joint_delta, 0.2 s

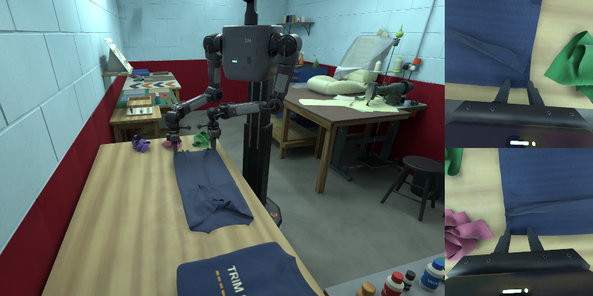R joints -9 4 12 90 -32 -80 -120, 388 -288 831, 1 -1 -100, 64 77 0, 35. L joints -3 -5 -70 77 26 -80 5, 211 -141 831, 1 -1 -100, -64 -77 0, 35. Torso joints 910. Base. Camera 1316 680 1463, -75 -51 -42, -56 83 0

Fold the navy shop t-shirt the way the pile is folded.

R503506492480504517502500 L497492511477489516496500 B500500500
